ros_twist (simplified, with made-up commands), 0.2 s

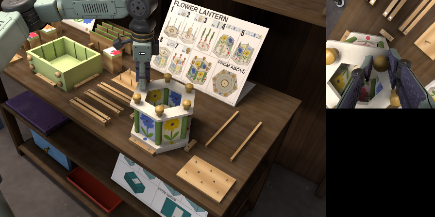R 601 -291 165, 0 0 -100, 97 26 0, 27. Camera -140 -526 701, 75 17 -64, 25 -97 4

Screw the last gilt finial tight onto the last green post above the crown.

twist: {linear: {x: 0.000, y: 0.000, z: 0.000}, angular: {x: 0.00, y: 0.00, z: -0.05}}
gripper: {position: 0.038}
